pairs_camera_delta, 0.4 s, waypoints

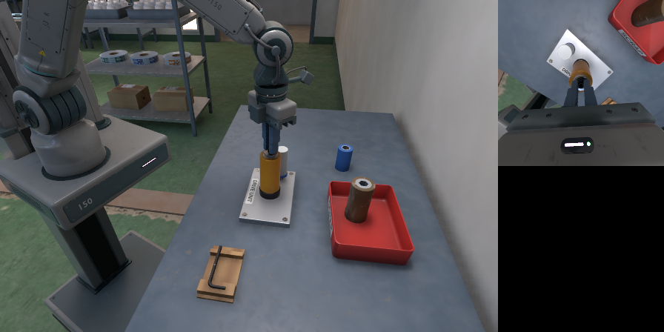R 50 -46 680, 4 80 59, 55 48 -68, 11. Camera 523, -3 -81 -59

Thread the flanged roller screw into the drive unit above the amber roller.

position x=-1 y=+1 z=+0 rotation rx=+1.8 ry=+42.9 rz=+31.6 grip=-11
